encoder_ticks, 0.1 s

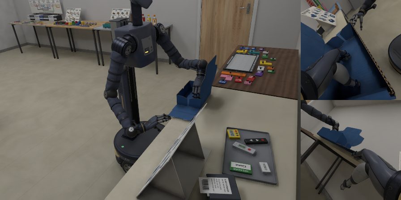R joints -17 14 19 74 125 -77 -120, 370 -255 676, 59 64 -50, 34 37 87, 96, tips 15 -12 123, 21 106 124, 4 106 125, -13 107 121, -28 104 102. L joints 23 23 -32 100 60 -80 -47, 458 75 756, 2 -1 -100, -12 99 -1, 86, tips 15 5 124, 21 -96 125, 4 -95 125, -12 -97 122, -28 -96 107. Torso joints 651. Base. Camera 987 -1339 1543, -48 73 -48, 85 52 -6
1851,2206,2262,2888,3475,1169,681,96,15,-12,123,21,106,124,4,106,125,-13,107,121,-28,104,102,2308,2315,1687,3191,2728,1136,1518,86,15,5,124,21,-96,125,4,-95,125,-12,-97,122,-28,-96,107,651,0,0,2048

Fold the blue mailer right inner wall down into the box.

1836,2205,2263,2961,3465,1205,730,96,15,-12,123,21,106,124,4,106,125,-13,107,121,-28,104,102,2299,2315,1687,3171,2734,1146,1499,83,15,1,125,21,-96,125,4,-96,126,-12,-97,122,-28,-98,106,650,0,0,2048
